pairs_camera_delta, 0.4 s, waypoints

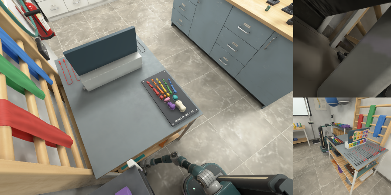R -168 752 1565, -50 42 75, -86 -22 -45, 27, tips 65 91 86, 33 132 108, 6 133 120, -21 123 115, -43 100 102. Base. Camera 1692, -2 -48 -88

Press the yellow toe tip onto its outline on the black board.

position x=+0 y=+0 z=+1 rotation rx=-0.2 ry=+0.2 rz=-0.1 grip=-1 thumb thumb_x=+0 thumb_y=+0 thumb_z=-1 index index_x=+1 index_y=+2 index_z=-2 middle middle_x=+0 middle_y=-1 middle_z=+1 ring ring_x=+1 ring_y=-1 ring_z=+0 little little_x=+1 little_y=-1 little_z=+0 | base forward=+0 left=+0 turn_left=+0.0
